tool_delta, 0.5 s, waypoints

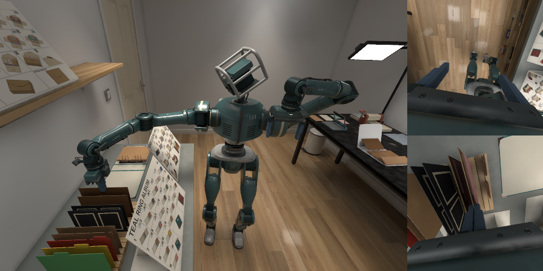R -429 608 583, 1 100 0, -5 1 100, 0. L 343 379 676, 0 100 0, -99 0 11, 110. Base. Camera 1649, 1 50 87, 100 -2 0

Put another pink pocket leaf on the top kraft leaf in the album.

R474498346499563500499 L500500500 B500500500
